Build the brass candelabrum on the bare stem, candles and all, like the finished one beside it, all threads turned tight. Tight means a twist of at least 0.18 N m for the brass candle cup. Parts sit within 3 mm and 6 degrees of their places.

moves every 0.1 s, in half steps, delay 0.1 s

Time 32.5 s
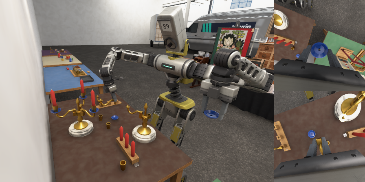C523 R467612483524596513547500412018e462541545 L576571373500600500563500422055e635544402

R534446474499480501500
R556448460499470501500
R569460447501464501500
R570474445500462500500
R569484447500462500500
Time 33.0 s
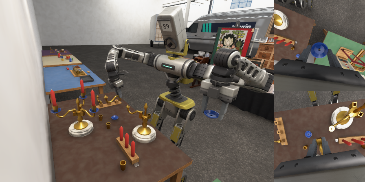C523 R480600473520596518567500426018e466535532 L576571373500600500563500422055e635544402

R566486450500462500500
R563488450500462500500
R562488451497462500500
R562488451497462500500
R562486451499462501500
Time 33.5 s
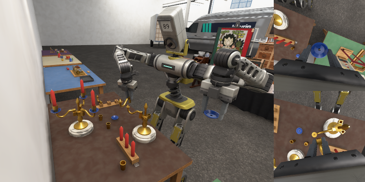C523 R497597459512596524589500455018e475535514 L576571373500600500563500422055e635544402

R563488450499462501500
R566494450500462500500
R566512455500466500500
R560532464497468500500
R544556484497472500500e529524470
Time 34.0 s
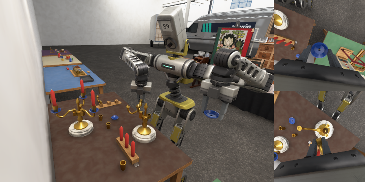C523 R515598446503596527599500487018e490538498 L576571373500600500563500422055e635544402

R525572503500476500500e513528484
R511564508500484500500e501528493
R503544506e497522497
R499522501e496512501
Re499500501
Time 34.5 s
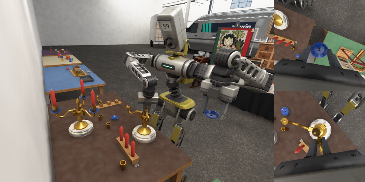C523 R520613446499596527600500503018e491544496 L576571373500600500563500422055e636544402

hold
hold
hold
R500502500
R501506501
R501510501
